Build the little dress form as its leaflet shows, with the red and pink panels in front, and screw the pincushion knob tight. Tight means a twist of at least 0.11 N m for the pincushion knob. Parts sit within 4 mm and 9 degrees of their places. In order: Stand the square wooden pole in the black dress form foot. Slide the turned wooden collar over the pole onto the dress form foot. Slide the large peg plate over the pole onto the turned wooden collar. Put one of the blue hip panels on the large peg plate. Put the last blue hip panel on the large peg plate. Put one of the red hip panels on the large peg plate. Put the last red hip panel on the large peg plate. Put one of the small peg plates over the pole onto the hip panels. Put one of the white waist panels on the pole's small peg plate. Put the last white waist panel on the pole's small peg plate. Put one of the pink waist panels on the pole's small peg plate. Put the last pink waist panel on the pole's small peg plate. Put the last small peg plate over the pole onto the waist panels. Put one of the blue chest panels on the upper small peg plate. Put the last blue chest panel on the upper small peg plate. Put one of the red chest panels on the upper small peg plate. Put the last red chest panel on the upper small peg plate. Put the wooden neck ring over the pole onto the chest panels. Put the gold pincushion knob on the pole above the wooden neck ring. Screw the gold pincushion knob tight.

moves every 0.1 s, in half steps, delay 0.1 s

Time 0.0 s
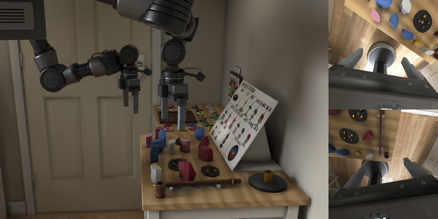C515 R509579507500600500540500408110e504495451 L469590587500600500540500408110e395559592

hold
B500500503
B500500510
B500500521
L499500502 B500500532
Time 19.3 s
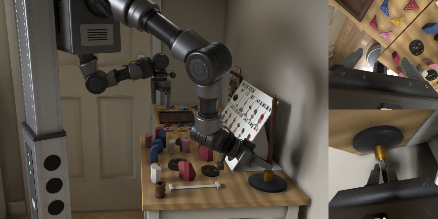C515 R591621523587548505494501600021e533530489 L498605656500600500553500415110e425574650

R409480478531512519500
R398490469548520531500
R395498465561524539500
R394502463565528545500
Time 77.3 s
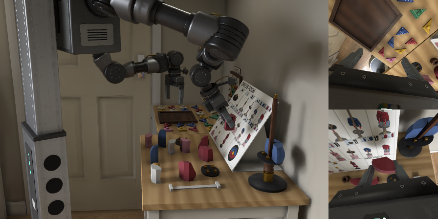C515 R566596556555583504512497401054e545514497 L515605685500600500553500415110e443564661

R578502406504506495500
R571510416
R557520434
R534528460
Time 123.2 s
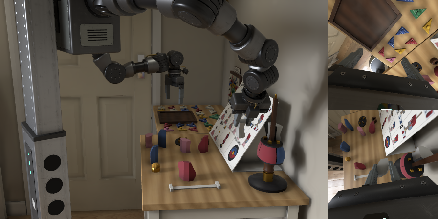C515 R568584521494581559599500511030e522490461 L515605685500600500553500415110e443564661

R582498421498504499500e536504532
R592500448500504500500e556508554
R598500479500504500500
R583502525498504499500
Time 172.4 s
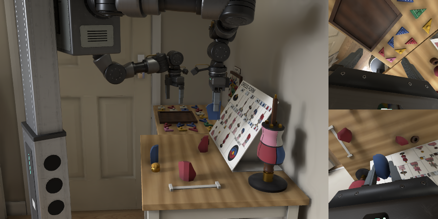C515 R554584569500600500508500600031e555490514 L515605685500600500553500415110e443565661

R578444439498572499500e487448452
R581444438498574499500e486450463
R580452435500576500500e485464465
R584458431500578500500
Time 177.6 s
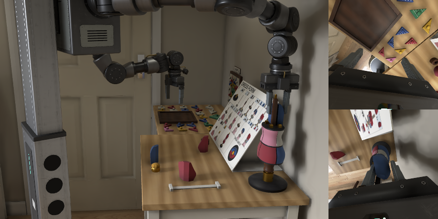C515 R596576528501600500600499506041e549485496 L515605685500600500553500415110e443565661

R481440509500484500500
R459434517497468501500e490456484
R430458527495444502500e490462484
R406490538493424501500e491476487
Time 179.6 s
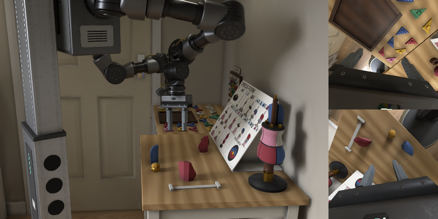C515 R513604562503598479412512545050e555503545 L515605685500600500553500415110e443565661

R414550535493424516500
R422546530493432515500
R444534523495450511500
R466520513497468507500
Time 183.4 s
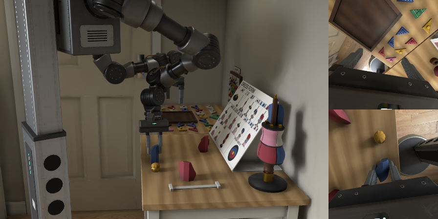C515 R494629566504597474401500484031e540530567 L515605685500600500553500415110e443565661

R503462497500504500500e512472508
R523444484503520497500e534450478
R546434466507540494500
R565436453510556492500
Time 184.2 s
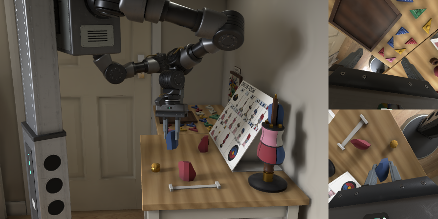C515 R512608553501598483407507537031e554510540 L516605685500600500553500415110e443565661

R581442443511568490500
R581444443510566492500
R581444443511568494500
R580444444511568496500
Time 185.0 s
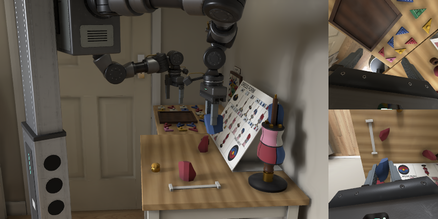C515 R544585530499600499479501598031e541488481 L515605685500600500553500415110e443565661

R582444445510568502500
R584448442510570502500
R585456440510570502500
R588468437509570504500
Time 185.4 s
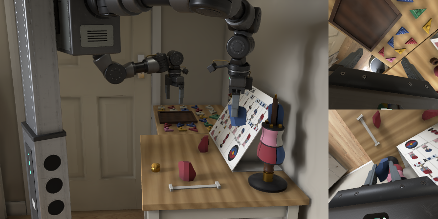C515 R561574519498600507527494596031e531485468 L515605685500600500553500415110e443565661

R588478437508570506500
R593488437509572509500
R594494444508574510500e523490526
R594498473509578513500e544486544
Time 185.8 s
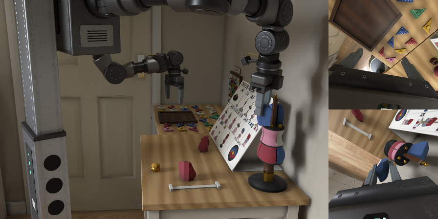C515 R579570506498599515571491570031e529485466 L515605685500600500553500415110e443565661

R586498509511580514500
R567500546509574515500
R545500569507560514500
R526498564505540509500
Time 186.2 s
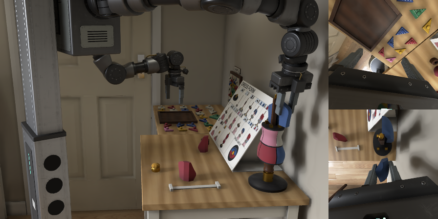C515 R595570509498597523597496524031e538484477 L516605685500600500553500415110e443565661

R514498542504524506500
R507498523503514503500
R503500512502508501500
hold
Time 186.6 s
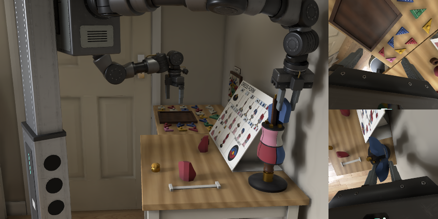C515 R598570517498597526600500507031e542484483 L515605685500600500553500415110e443565661

hold
hold
hold
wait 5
R496504505500502500500
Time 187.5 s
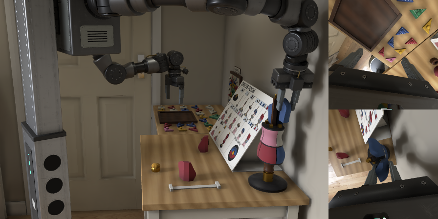C515 R598570517499597526600500507031e542485483 L515605685500600500553500415110e443565661

R491510509500504500500
R490512513500506500500
R491510511501506498500
R495510506
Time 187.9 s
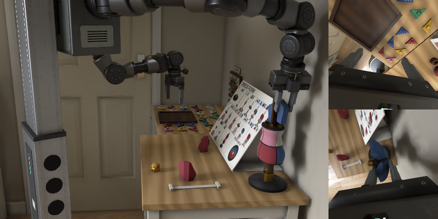C515 R597572519499597526600500504031e542485482 L515605685500600500553500415110e443565661

R497510501
R500510500
R500510500
R499510502
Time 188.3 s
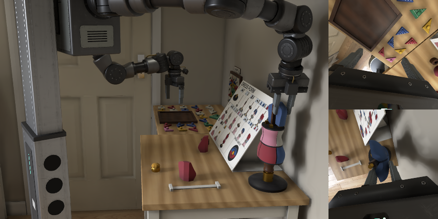C515 R596574519500596526600499503031e541486481 L515605685500600500553500415110e443565661

R499510502
R500510500
R500510500
hold
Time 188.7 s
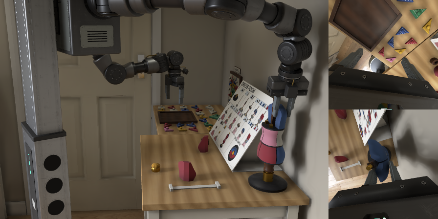C515 R596576519500597526600499503031e541487482 L515605685500600500553500415110e443565661

hold
R500502500500500500515
R500502500499500502510
hold
R499502502500500500500
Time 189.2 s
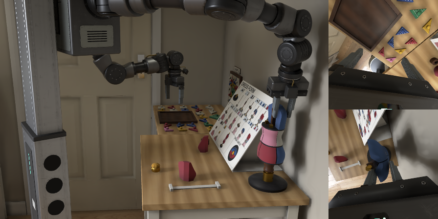C515 R596576519500597526600499503041e542488482 L515605685500600500553500415110e443565661

R498500499
hold
hold
hold
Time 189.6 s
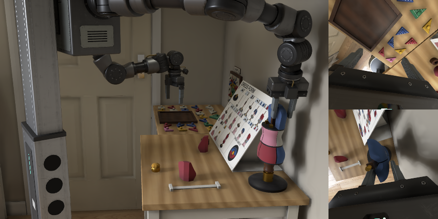C515 R596577519500597526600499503041e542488482 L515605685500600500553500415110e443565661

hold
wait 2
R499482497500500500529
R500462491
R497432488498498499500
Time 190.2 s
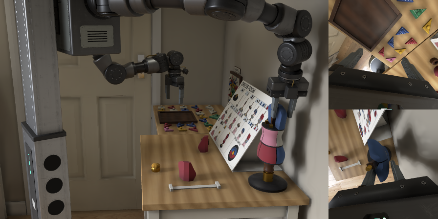C515 R596576519500597526600499503041e541487482 L515605685500600500553500415110e443565661

R493420492497494497500
R480452530496482489500
R466502570492472483500
R459534595488464479500e507502510
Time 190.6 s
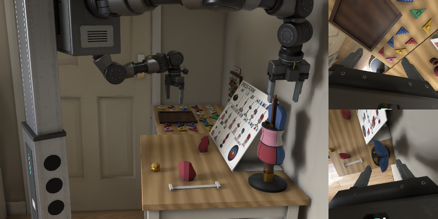C515 R595563519502597525600496508070e539483478 L515605685500600500553500415110e443565661

R459538600488464479500e517498525
R457540599488464479500e525504538
R452542595488464479500
R448546590488462479500
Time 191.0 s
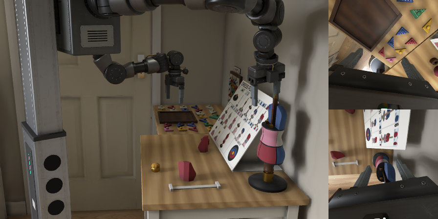C515 R587570539511598517593483533070e542483482 L516605685500600500553500415110e443565661

R446548585487462481500
R442554579484464482500
R439556576482464481500e537524587
R434558571482464483500e537526598
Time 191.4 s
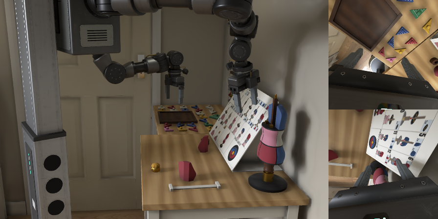C515 R576580556521597512578476558070e549488494 L515605685500600500553500415110e443565661

R434558571482462483500e533532612
R434558571482462483500
R435558569479464484500
R435558569479466484500
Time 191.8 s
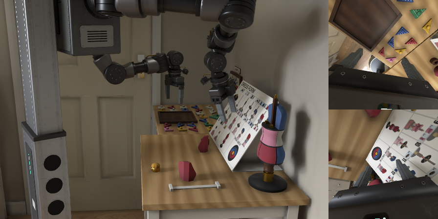C515 R563592571531595506557477579070e555494516 L515605685500600500553500415110e443565661

R434558571476466485500
R433558569476466485500
R435556569476466485500e460554664
R440552565477468487500e447538658
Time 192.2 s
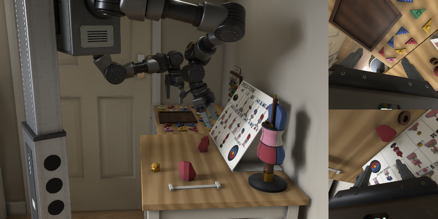C515 R550604585540591499534486593070e555506547 L515605685500600500553500415110e443565661

R447544557479472488500e443530639
R462532540484480491500e452526595
R475522526490486493500
R490510513
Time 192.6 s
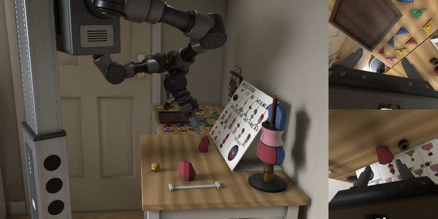C515 R539614597548587495514498599070e544513575 L515605685500600500553500415110e443565661

R493506506498496499500
hold
R497500501
hold
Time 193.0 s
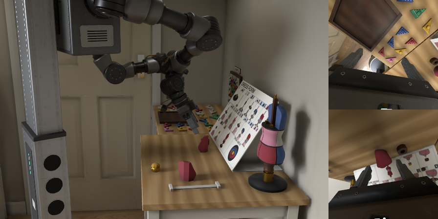C515 R538615599550587495510500599070e542515578 L515605685500600500553500415110e443565661

hold
hold
R512520499
R523540497500498500500
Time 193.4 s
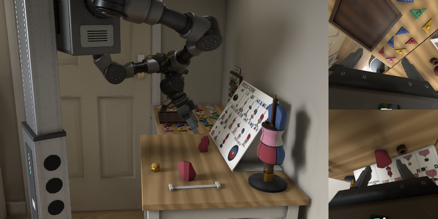C515 R538615599550587495510500599070e542515578 L515605685500600500553500415110e443565661

R532556497
R535560496e501544459
R530550496e501542459
R520532496e502530468
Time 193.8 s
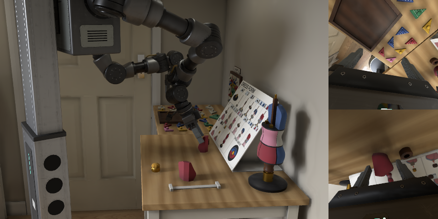C515 R545628598550587495509500600070e542523571 L515605685500600500553500415110e443565661

R509514500e501514483
hold
hold
hold
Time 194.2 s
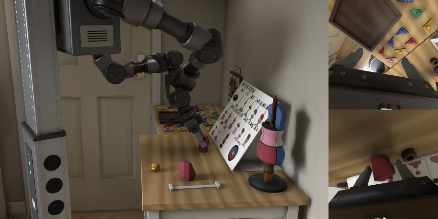C515 R546630598550587495509500600070e542525569 L515605685500600500553500415110e443565661

hold
R500500500500500500477
hold
hold
hold
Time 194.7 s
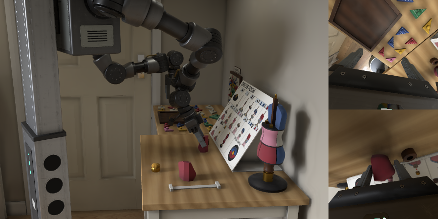C515 R546630598550587495509500600053e542525569 L515605685500600500553500415110e443565661

hold
hold
R500500500500500500495
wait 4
R498482499
R501460494
R511438472500498500500
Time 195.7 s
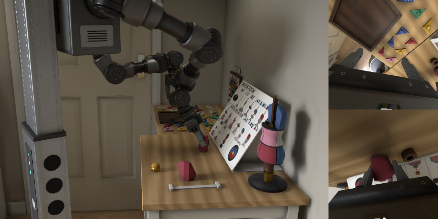C515 R546629598550587495509500600051e542525569 L515605685500600500553500415110e443565661

R520428446500496500500
R530424424500496500500
R535428415500496500500
R534430410497494501500e538432407
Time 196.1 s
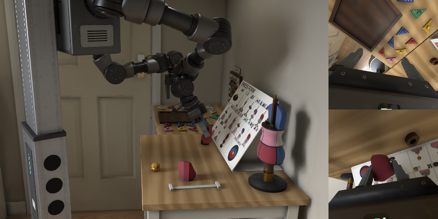C515 R549615589550587497507499600051e550515559 L515605685500600500553500415110e443565661

R534430410497494501500e532432396
R534430410500494500500e524428386
R534430410500496500500e514434374
R534430410500496500500e500440359
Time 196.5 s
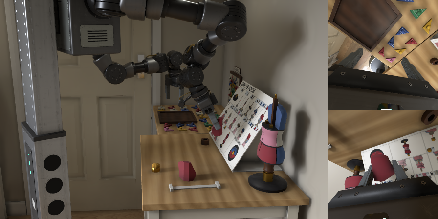C515 R556601571550587499503500600051e556501538 L515605685500600500553500415110e443565661

R536430411500494500500e482458333
R543432412500494500500
R551436413500494500500
R561440420501494498500
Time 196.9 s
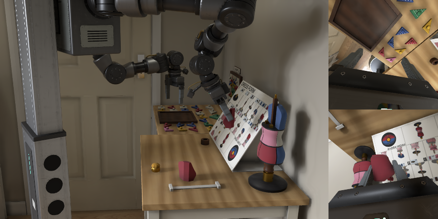C515 R563587552549587500499500600051e553491506 L515605685500600500553500415110e443565661

R571444427501494498500
R576452436
R571460447500496500500
R553472461498496499500
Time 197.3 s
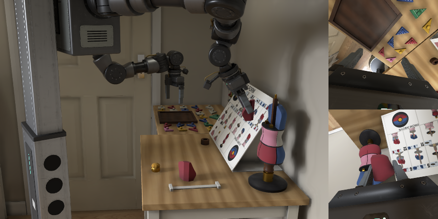C515 R577575537550587503496499600051e541486480 L515605685500600500553500415110e443565661

R535482476
R519490487
R510492493
hold
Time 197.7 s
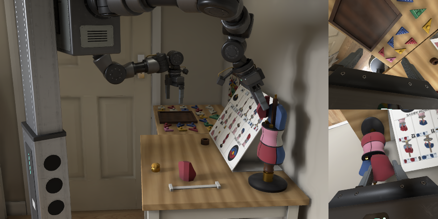C515 R585571531550587503494500600051e536485474 L515605685500600500553500415110e443565661

hold
R500500500
R500500500500498500500
hold
hold
